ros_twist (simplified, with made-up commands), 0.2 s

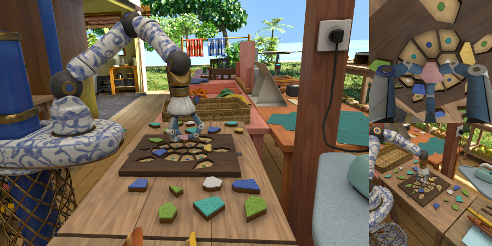R 486 -82 49, 0 1 -100, 50 -87 -1, 36, tips 0 -26 132, 23 13 132, -23 13 132. Base. Camera 579 -893 348, -10 95 -28, 99 9 -4

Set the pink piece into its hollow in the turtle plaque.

twist: {linear: {x: -0.018, y: -0.049, z: -0.037}, angular: {x: 0.00, y: 0.00, z: 0.00}}
gripper: {position: 0.022}
thumb: {thumb_x: 0.000, thumb_y: 0.000, thumb_z: 0.000}
index: {index_x: 0.000, index_y: 0.000, index_z: 0.000}
middle: {middle_x: 0.000, middle_y: 0.000, middle_z: 0.000}
cmd_vel: {linear: {x: 0.000, y: 0.000}, angular: {z: 0.00}}
